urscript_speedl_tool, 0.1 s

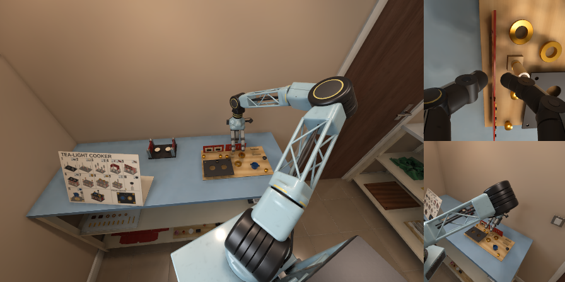R 157 752 788, 1 100 -7, 5 -7 -100, 16, tips 0 -21 176, 30 125 157, 0 19 178, -30 124 157. Base. Camera 1758, 0 70 71, 100 0 0

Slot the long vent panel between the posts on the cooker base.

speedl(in_tool([0.081, 0.007, 0.003, 0.00, -0.01, -0.23]), a=5)
rq_move(228)
set_thumb([0.000, 0.000, 0.000])
set_index([0.000, 0.000, 0.000])
set_middle([0.000, 0.000, 0.000])
set_ring([0.000, 0.000, 0.000])
set_base([0.000, 0.000, 0.00])
